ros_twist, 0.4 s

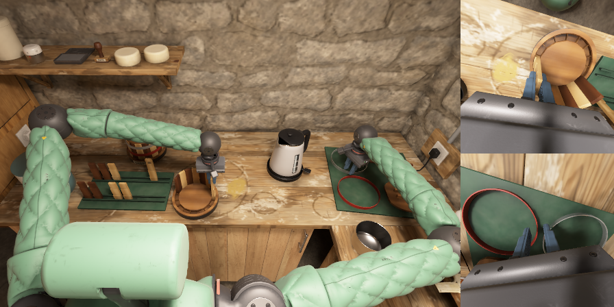R 681 -775 982, 0 0 -100, 95 31 0, 26. L 596 -136 1046, 0 0 -100, 5 100 0, 8. Base. Camera -91 -176 1873, 71 -4 -70, -5 -100 0

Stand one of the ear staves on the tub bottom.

right_twist: {linear: {x: 0.000, y: 0.000, z: 0.000}, angular: {x: 0.00, y: 0.00, z: 0.00}}
right_gripper: {position: 0.026}
left_twist: {linear: {x: 0.000, y: 0.000, z: -0.001}, angular: {x: 0.00, y: 0.00, z: 0.00}}
left_gripper: {position: 0.024}
cmd_vel: {linear: {x: 0.000, y: 0.000}, angular: {z: 0.000}}
